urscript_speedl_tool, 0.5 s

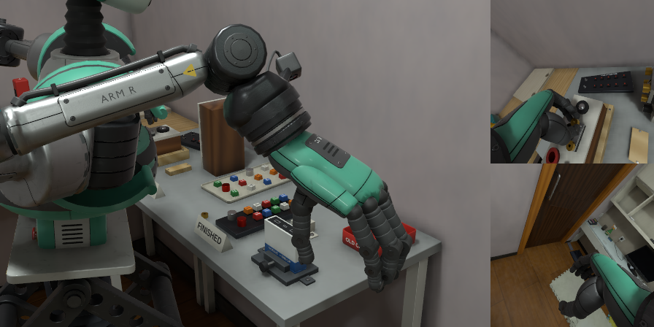R 88 301 470, 1 100 -1, 92 -1 -40, 60, tips 15 9 124, 21 84 125, 4 84 125, -12 85 122, -27 87 109. L -296 506 1577, 10 100 -1, -11 0 -99, 9, tips 15 -35 124, 24 -56 125, 6 -60 125, -10 -43 56, -22 -42 51. Base. Camera 645, -1 39 92, 100 3 0

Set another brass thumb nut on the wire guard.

speedl(in_tool([0.000, 0.000, 0.000, 0.00, 0.00, 0.00]), a=5) # right
rq_move(94) # right
set_thumb([0.000, 0.000, 0.000]) # right
set_index([0.000, 0.000, 0.000]) # right
set_middle([0.000, 0.000, 0.000]) # right
set_ring([0.000, 0.000, 0.000]) # right
set_little([0.000, 0.000, 0.000]) # right
speedl(in_tool([-0.003, 0.001, 0.019, 0.00, 0.00, 0.00]), a=5) # left
rq_move(255) # left
set_thumb([0.000, 0.000, 0.000]) # left
set_index([0.000, 0.000, 0.000]) # left
set_middle([0.000, 0.000, 0.000]) # left
set_ring([0.000, 0.000, 0.000]) # left
set_little([0.000, 0.000, 0.000]) # left
set_base([0.000, 0.000, 0.000])
